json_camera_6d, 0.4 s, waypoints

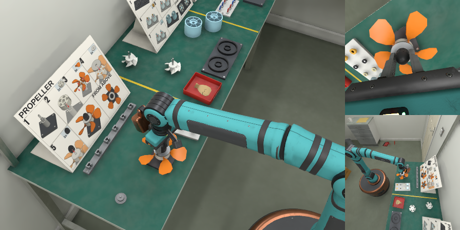R -36 112 1179, -1 58 82, -64 62 -45, 31. Camera 1920, 2 -58 -81
{"arm": {"position": [-0.036, 0.112, 1.179], "rotation": [0.767, 0.526, -0.366, -0.641, 0.622, -0.449], "gripper": 0.031}}

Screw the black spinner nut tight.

{"arm": {"position": [-0.036, 0.112, 1.179], "rotation": [0.590, 0.666, -0.457, -0.808, 0.481, -0.341], "gripper": 0.026}}
